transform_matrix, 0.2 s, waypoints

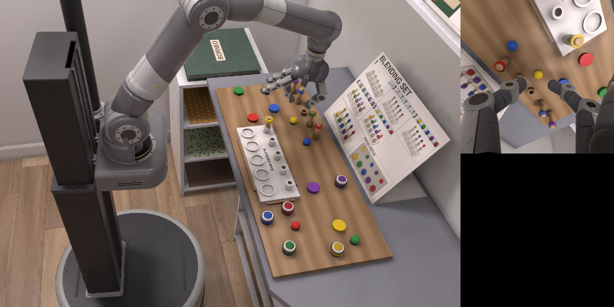R 606 155 150, -5 2 -100, -87 50 5, 35, tips 0 -30 175, 30 121 160, 0 28 178, -30 123 159. Base. Camera 179 -943 1098, 13 67 -73, 99 -12 7
matrix: -0.497 -0.866 -0.049 0.606 -0.867 0.497 0.023 0.155 0.005 0.054 -0.999 0.150; gripper: 0.035; thumb: 0.000 -0.030 0.175; index: 0.030 0.121 0.160; middle: 0.000 0.028 0.178; ring: -0.030 0.123 0.159
base: 0.000 0.000 0.000

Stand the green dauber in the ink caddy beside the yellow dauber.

matrix: -0.497 -0.867 -0.042 0.646 -0.868 0.497 0.024 0.165 0.000 0.049 -0.999 0.143; index: 0.030 0.126 0.155; middle: 0.000 0.029 0.178; ring: -0.030 0.126 0.156
